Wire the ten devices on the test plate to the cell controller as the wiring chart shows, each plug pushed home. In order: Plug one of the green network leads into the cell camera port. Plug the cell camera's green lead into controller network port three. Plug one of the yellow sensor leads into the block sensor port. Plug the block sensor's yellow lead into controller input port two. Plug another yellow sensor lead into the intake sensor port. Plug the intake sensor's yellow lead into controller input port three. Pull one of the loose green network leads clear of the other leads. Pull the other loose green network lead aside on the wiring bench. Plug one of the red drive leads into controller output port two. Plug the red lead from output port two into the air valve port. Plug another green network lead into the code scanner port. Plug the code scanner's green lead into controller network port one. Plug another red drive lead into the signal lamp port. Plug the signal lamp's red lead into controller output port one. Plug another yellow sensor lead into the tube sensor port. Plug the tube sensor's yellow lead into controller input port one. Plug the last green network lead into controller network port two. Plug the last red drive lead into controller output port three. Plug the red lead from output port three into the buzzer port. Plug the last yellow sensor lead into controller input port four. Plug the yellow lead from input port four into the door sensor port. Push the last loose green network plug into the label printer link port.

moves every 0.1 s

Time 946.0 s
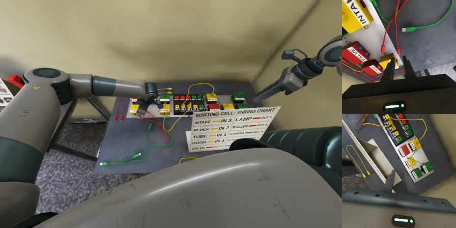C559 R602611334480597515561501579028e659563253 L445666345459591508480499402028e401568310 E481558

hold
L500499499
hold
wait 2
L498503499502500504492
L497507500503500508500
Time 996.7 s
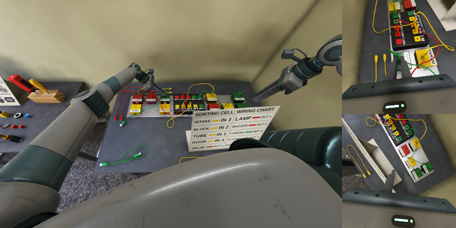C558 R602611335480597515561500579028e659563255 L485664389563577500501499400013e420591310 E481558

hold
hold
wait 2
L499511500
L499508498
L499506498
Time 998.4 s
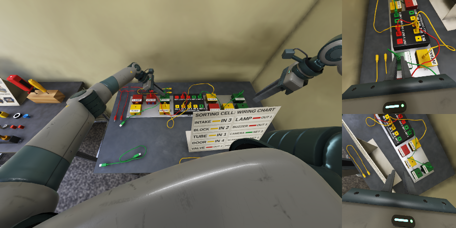C559 R602611334480597515561501579028e659563254 L485664389562578502503500400013e417591309 E481558

L501502497
L500502496
L500503496500500501500
hold
hold
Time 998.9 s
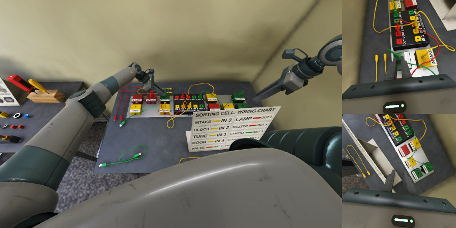C559 R602611334480597515561501579028e659563254 L485664388562579502503500400013e416591308 E481558

L499502497
L498502498
L497503500
hold
L498503500
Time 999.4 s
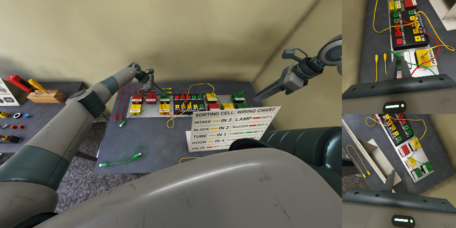C559 R602611334480597515561501579028e659563254 L485664388562578501502500400013e416591308 E481558

L498502500
L497503500
L497503501
L499503500
hold
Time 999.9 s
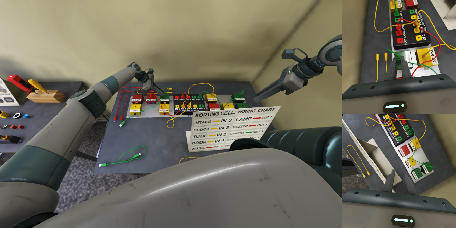C559 R602611334480597515561501579028e659563253 L484664389562579502503500400013e417590308 E481558

L500502496
L500501496500499501500
L499502496500498500500
L499502497499497500500
L499503498499497500500
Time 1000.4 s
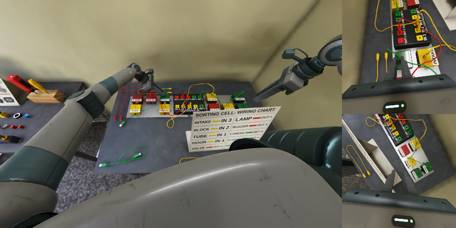C559 R602611334480597515561501579028e659563253 L484664389562578504505501400013e415591308 E481558

L499504498500497502500
L499505499502497503500
L499506499503498504500
L498508499503498504500
L497509500503499504500
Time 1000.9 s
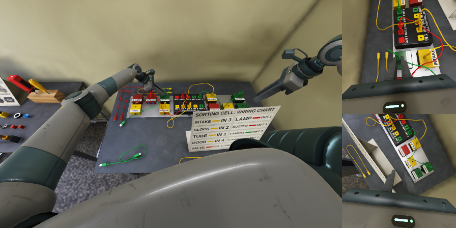C559 R602611334480597515561500579028e659563254 L484664390559580508508504400013e413591308 E481558

L497510500503499504500
L497511500503499505500
L496511499
L496509500
L496507500
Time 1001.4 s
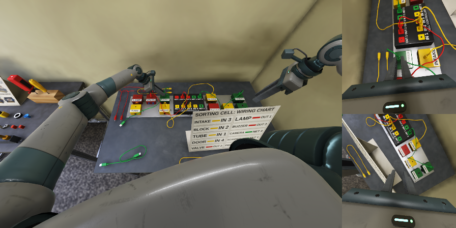C559 R602611335480597515561500579028e659563255 L484664390558581511509507401013e410591308 E481558

L496505500
hold
L496504499501500503500
L496503499
hold
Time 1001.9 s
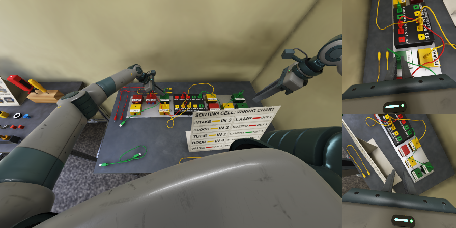C559 R602611334480597515561501579028e659563254 L484664389557582511508507401013e410590307 E481558

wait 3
L497503500
hold
L497503501
L498503500
L499503500
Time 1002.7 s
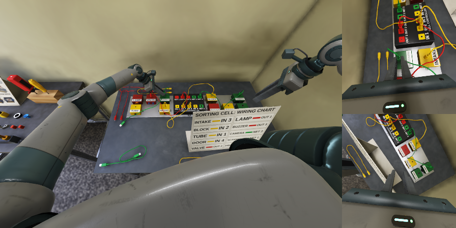C559 R602611334480597515561501579028e659563254 L484664389556582511508507401013e410590307 E481558

L500502499
hold
L500503497
L501503497
L501502496
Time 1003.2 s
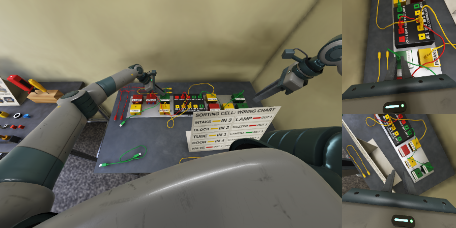C559 R602611334480597515561501579028e659563254 L484664389556582511509508401013e410590307 E481558

L501502495
L501502494
L500503494
hold
L499503495
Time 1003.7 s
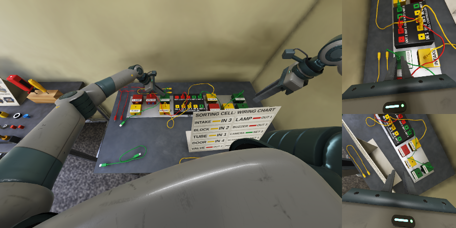C559 R602611334480597515561501579028e659563253 L485664388556582512509509401013e409590306 E481558

L498502495
L498503495
L497503496
hold
L496503497
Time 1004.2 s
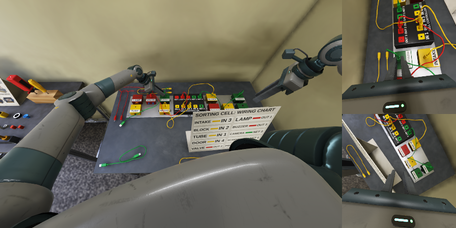C559 R602611334480597515561501579028e659563253 L484664388556582512509509401013e408590306 E481558

L495503497
L494503498
L494503499
L494504500
L493504501
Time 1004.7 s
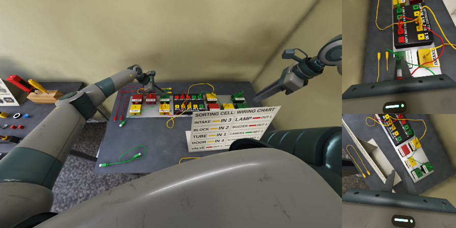C559 R602611334480597515561501579028e659563254 L484664389557581511508508401013e408590306 E481558

L492503501
L493504502
L494504503
L497503502
L498503503
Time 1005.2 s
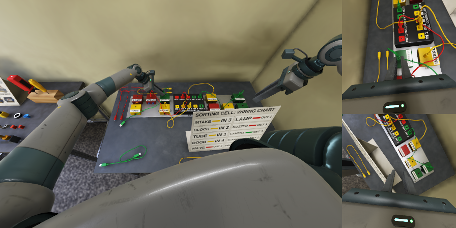C559 R602611334480597515561500579028e659563254 L483664390557582510508507401013e410590307 E481558

L501503502
L502503502
L503503502
L504502501
L506502500
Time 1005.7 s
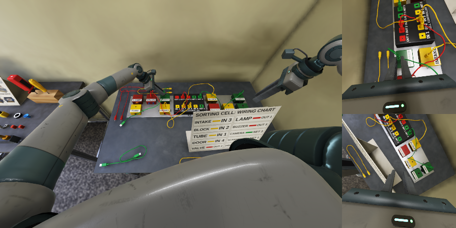C559 R602611334480597515561501579028e659563254 L484664390555583510508507401013e412589308 E481558

L506502498
L506502496
L504502495
L503502494
L502502494
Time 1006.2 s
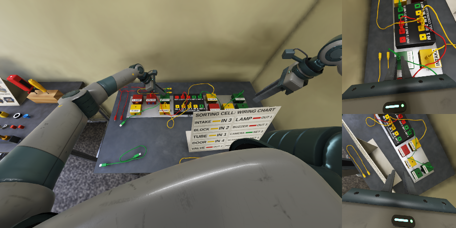C559 R602611334480597515561501579028e659563253 L485664390555583512509508401013e411589307 E481558

L501502494
L501502494
L500502494
L499502494
L500502497499499500500
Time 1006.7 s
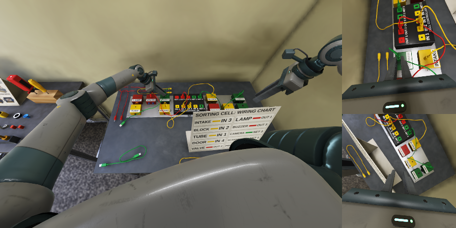C559 R602611334480597515561501579028e659563253 L485664389555582512509509401013e409590307 E481558

L500503499
hold
L500502499499499500500
L499502499
hold
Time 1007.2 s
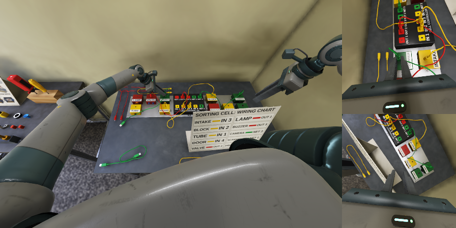C559 R602611334480597515561501579028e659563254 L485664389556582512510507401013e410590307 E481558

L498502498
L497502497500500501500
L496502496
hold
L494502496
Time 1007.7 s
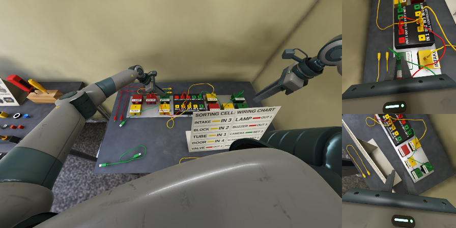C559 R602611334480597515561501579028e659563253 L485664388556582513510508401013e408590306 E481558

L494502496
L493502495
L496502498
L498502500
L499503500
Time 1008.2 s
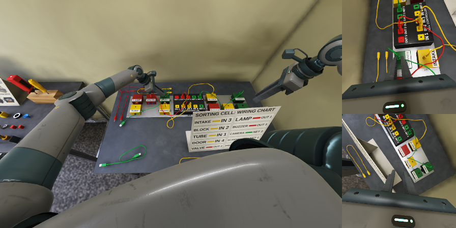C559 R602611334480597515561501579028e659563254 L484664388556582512510507401013e408590306 E481558

hold
L499502500
L498502500
L497502500
L495502500
hold
L495502500
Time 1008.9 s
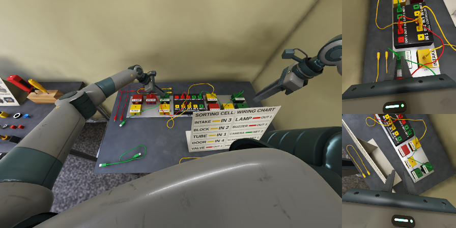C559 R602611334480597515561501579028e659563254 L484664388556582511510507401013e408590306 E481558

L493502501
L492502501
L491502502
L491502503
L490502504
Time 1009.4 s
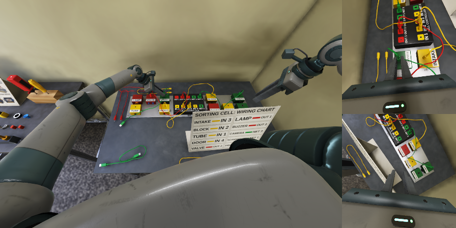C559 R601611334480597515561501579028e659563254 L484664388557581511509506401013e408591306 E481558

L489502504
hold
L493503501
L498503498
hold
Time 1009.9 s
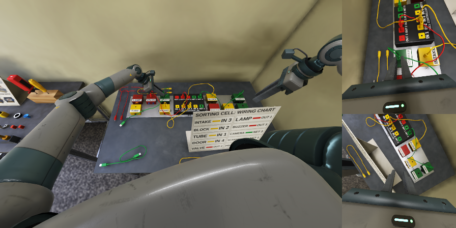C559 R602611334480597515561501579028e659563254 L483664389556582512510507401013e408590306 E481558

L499502498
L499502498
L501502497
L504502494
L503502494
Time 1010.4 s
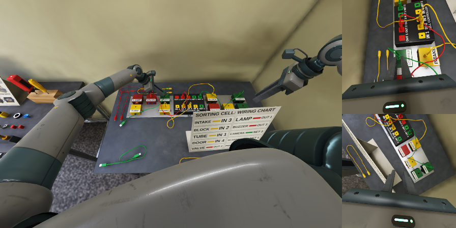C559 R602611334480597515561501579028e659563253 L483664389555583513510508401013e408590306 E481558

L502502495
hold
L500501497
hold
L499502498
hold
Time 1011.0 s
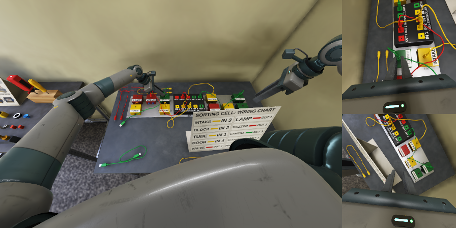C559 R602611334480597515561501579028e659563253 L483664388555583512510508401013e407590306 E481558

L498502499
L497502500
L497502501
L496502502
L496502503
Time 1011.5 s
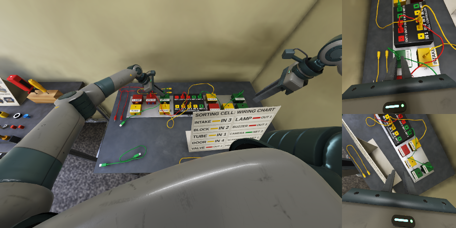C559 R602611334480597515561501579028e659563254 L483664388556582511510507401013e408590307 E481558

L495502504
L495502504
L496502505
hold
L497501504
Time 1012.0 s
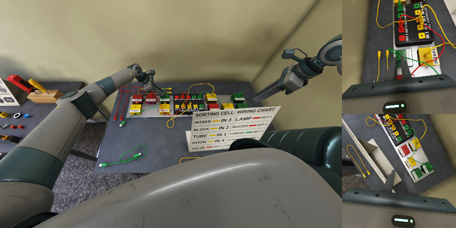C559 R602611334480597515561501579028e659563254 L482664390556582511509506401013e410590307 E481558

L499501503
L500501503
L500501503
L501501502
L502501502
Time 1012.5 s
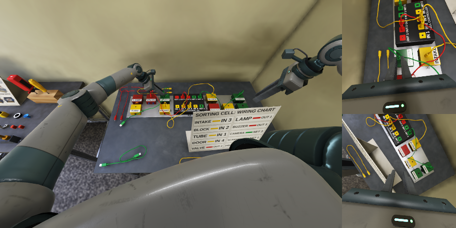C559 R602611334480597515561501579028e659563254 L483664390555583510509506401013e411589308 E481558

L503501502
L505501501
hold
L507501501
L508501501
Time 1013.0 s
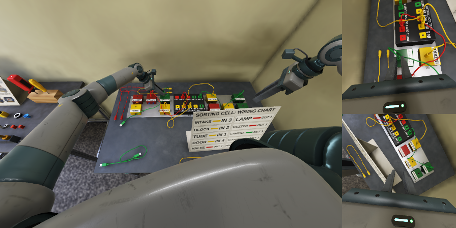C559 R602611334480597515561500579028e659563254 L483664390554584511510506401013e412589308 E481558

L508501500
L506501499
L498501497
hold
hold
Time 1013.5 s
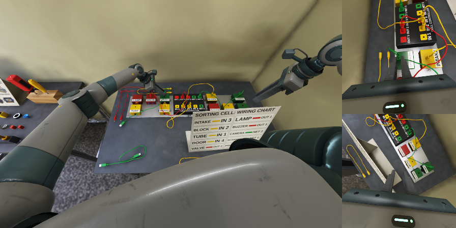C559 R602611334480597515561501579028e659563253 L485664390555582512510508401013e411590307 E481558

hold
hold
L497499498496504498500
L496497499492508495500
L496496497492509494500
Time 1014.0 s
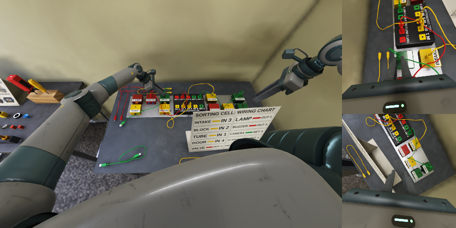C559 R602611334480597515561500579028e659563253 L484664390558581507506504400013e415590308 E481558

L498497495
L500497491
L502498490
L504498490
L507499491
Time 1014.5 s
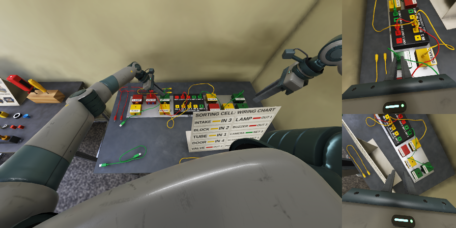C559 R602611334480597515561501579028e659563253 L485664388561579501502500400013e417590308 E481558

L506499493
hold
L499499498
L496499501
L494499502
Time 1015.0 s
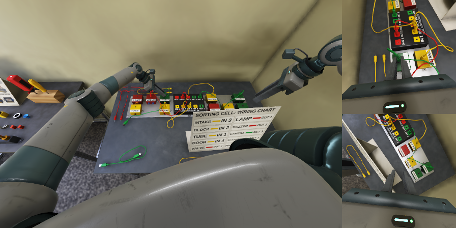C559 R602611334480597515561501579028e659563253 L486664387561579501502500400013e416590308 E481558

L495499502
L496498501
L498498500
hold
hold
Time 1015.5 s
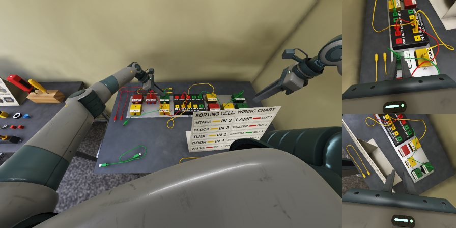C559 R602611334480597515561501579028e659563253 L484664388561579501502500400013e416590308 E481558

L503500500500500502500
L506500501501500503500
L509500501501500503500
L509500500
L506499499500500501500
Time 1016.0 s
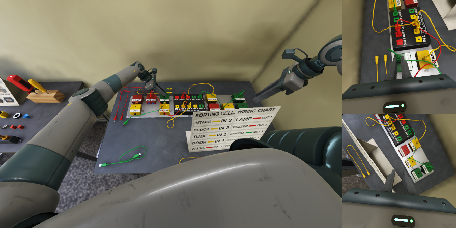C559 R602611334480597515561501579028e659563253 L487664388558581501502500400013e419589309 E481558

hold
L496498498
L492498498
L490498498
L492499498
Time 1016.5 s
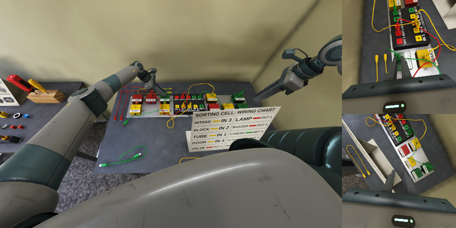C559 R602611334480597515561501579028e659563253 L486664388558581501501500400013e419589309 E481558

L495499498
L497499498
hold
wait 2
L500501499
L500505499
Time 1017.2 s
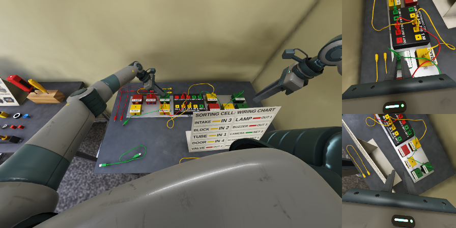C559 R602611334480597515561501579028e659563253 L485664388558581501501500400013e418589309 E481558

L500509498
L500511498
L500512498
hold
L500513498
